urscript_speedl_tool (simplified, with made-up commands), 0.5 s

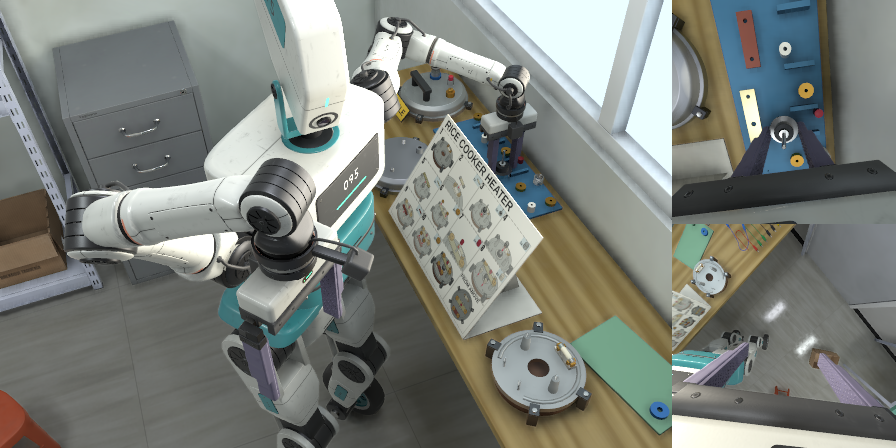R -87 749 507, 0 100 0, -54 0 -84, 128. L 353 1261 1387, 0 100 0, 94 0 33, 50. Base. Camera 1299, -4 72 69, 100 6 0

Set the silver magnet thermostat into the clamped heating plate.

right: speedl(in_tool([0.000, 0.000, 0.000, 0.00, 0.00, 0.00]), a=5)
right: rq_move(0)
left: speedl(in_tool([-0.001, 0.001, 0.000, 0.00, 0.01, 0.00]), a=5)
left: rq_move(198)
set_base([0.000, 0.000, 0.000])
